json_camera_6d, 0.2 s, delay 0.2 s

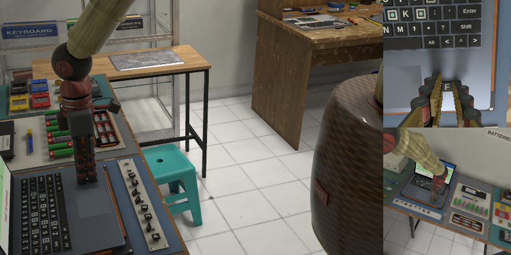R -250 108 1049, -1 88 47, -33 -45 83, 15. Base. Camera 628, 1 -88 -47
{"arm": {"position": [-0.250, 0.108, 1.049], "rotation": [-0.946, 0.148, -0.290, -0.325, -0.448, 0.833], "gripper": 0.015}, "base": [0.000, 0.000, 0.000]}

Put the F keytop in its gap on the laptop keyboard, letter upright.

{"arm": {"position": [-0.282, 0.130, 0.963], "rotation": [-0.945, 0.148, -0.290, -0.326, -0.449, 0.832], "gripper": 0.009}, "base": [0.000, 0.000, 0.000]}
